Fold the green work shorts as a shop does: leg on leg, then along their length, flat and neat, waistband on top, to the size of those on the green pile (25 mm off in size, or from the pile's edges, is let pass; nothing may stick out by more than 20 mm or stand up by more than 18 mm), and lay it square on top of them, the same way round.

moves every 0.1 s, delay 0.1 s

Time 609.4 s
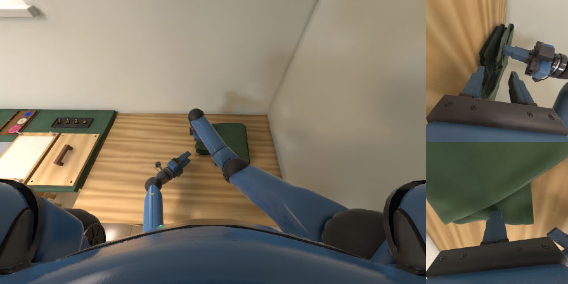C557 R479689375499600509507509401000e521625301 L466685346559525577516403519050e451650227 E500557

R500505500500500500500
hold
hold
R500501500
R500493500
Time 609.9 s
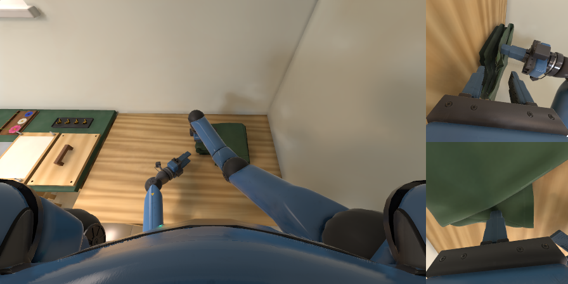C557 R479690375499600509507509401000e520625302 L466685347559525577516403519050e451650227 E500557

R500484500
R500478499
R501479497
R500487489499501500500
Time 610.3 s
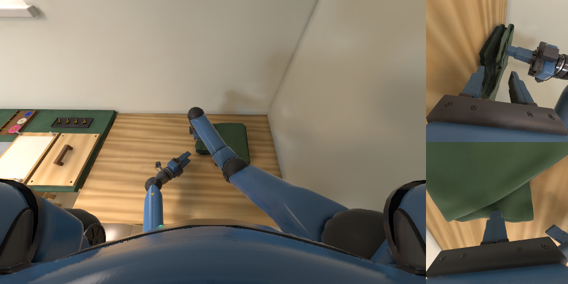C557 R479684374499600509507509401000e521626301 L466685346559525576516403519050e451650226 E500557

R499495482498502500500
R499500478497502500500
R500501480497502500500
R500505487
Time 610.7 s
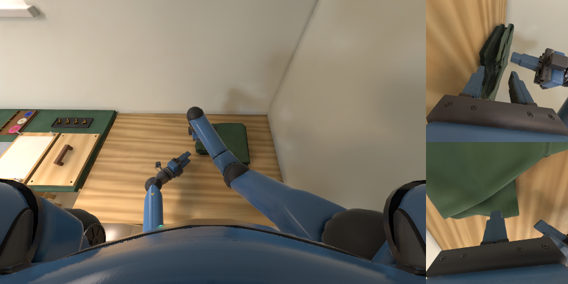C557 R479681367499600506504506400000e522630295 L466685346559525576516403519050e451650227 E500557

R500510496
R500516500
R500519502
R500517502
